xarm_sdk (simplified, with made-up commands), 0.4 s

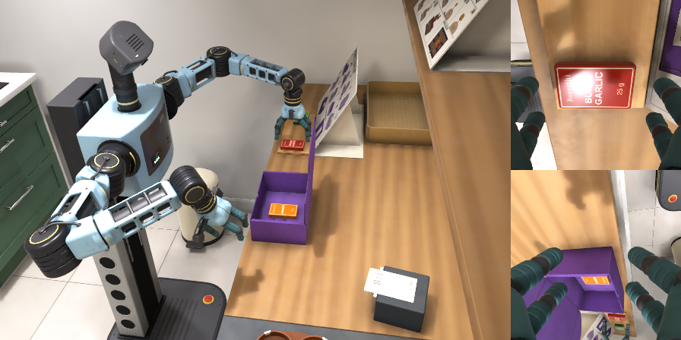R 393 -261 1028, 25 38 -89, -96 25 -16, 56, tips 18 -36 131, 19 36 131, -19 37 131, -19 -36 131. L 474 381 923, -1 0 -100, 100 -4 -1, 100, tips 19 58 131, 19 -58 131, -19 -58 131, -19 58 131. Base. Camera 673 -1121 1838, -19 80 -58, 98 19 -6
right.set_servo_cartesian([393.3, -260.7, 1027.6, -169.7, 25.1, -100.0])
right.set_gripper_position(425)
right.move_thumb(18.5, -36.2, 131.1)
right.move_index(18.6, 35.9, 130.8)
right.move_middle(-18.6, 36.9, 130.8)
right.move_ring(-18.6, -36.2, 131.1)
left.set_servo_cartesian([474.3, 380.7, 923.5, -179.5, 0.2, 88.0])
left.set_gripper_position(764)
left.move_thumb(18.7, 58.5, 131.0)
left.move_index(18.6, -58.1, 131.3)
left.move_middle(-18.6, -58.2, 131.3)
left.move_ring(-18.6, 57.9, 131.3)
base.move(0.0, 0.0, 0.0)

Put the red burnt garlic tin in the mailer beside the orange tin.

right.set_gripper_position(430)
right.move_thumb(18.5, -37.1, 130.6)
right.move_index(18.6, 36.1, 130.9)
right.move_middle(-18.6, 37.8, 130.5)
right.move_ring(-18.6, -37.1, 131.0)
left.set_servo_cartesian([473.6, 381.3, 888.8, -179.9, 0.1, 88.1])
left.set_gripper_position(766)
left.move_thumb(18.7, 58.7, 130.8)
left.move_index(18.6, -58.4, 131.2)
left.move_middle(-18.6, -58.5, 131.3)
left.move_ring(-18.6, 58.2, 131.2)
base.move(0.1, 0.0, 0.0)
